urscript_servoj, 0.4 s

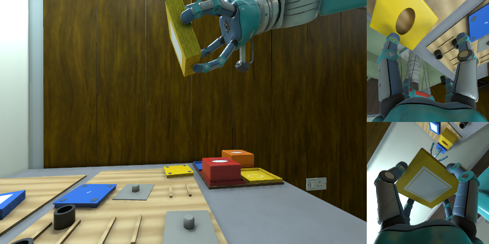R joints 109 65 -81 105 -17 33 42, 436 -11 395, 2 94 -33, -100 5 8, 100, tips 0 -58 124, 53 0 124, 0 56 124, -54 0 123. L joints 72 100 -65 113 -62 79 41, 383 396 173, 1 -26 -97, 98 21 -5, 126, tips 0 73 123, 72 0 123, 0 -73 123, -73 0 123. Torso joints 378. Base. Head 0 0. Camera 168 0 242, 100 0 0, 0 -100 0
servoj([1.8939, 1.1381, -1.4117, 1.8328, -0.2882, 0.5809, 0.7300]) # right
rq_move(52) # right
set_thumb([0.000, -0.058, 0.124]) # right
set_index([0.053, 0.000, 0.124]) # right
set_middle([0.000, 0.056, 0.124]) # right
set_ring([-0.054, 0.000, 0.123]) # right
servoj([1.2640, 1.7535, -1.1300, 1.9752, -1.0882, 1.3761, 0.7235]) # left
rq_move(0) # left
set_thumb([0.000, 0.073, 0.123]) # left
set_index([0.072, 0.000, 0.123]) # left
set_middle([0.000, -0.073, 0.123]) # left
set_ring([-0.073, 0.000, 0.123]) # left
set_torso([0.378])
set_base([0.000, 0.000, 0.0000])
set_head([0.0011, 0.0016])

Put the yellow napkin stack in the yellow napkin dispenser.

rq_move(83) # right
set_thumb([0.000, -0.051, 0.124]) # right
set_index([0.040, 0.002, 0.124]) # right
set_middle([0.002, 0.039, 0.124]) # right
set_ring([-0.040, 0.002, 0.123]) # right
servoj([1.1631, 1.7791, -1.1973, 2.0107, -1.3595, 1.3451, 0.7746]) # left
rq_move(1) # left
set_index([0.073, 0.000, 0.123]) # left
set_ring([-0.072, 0.000, 0.123]) # left
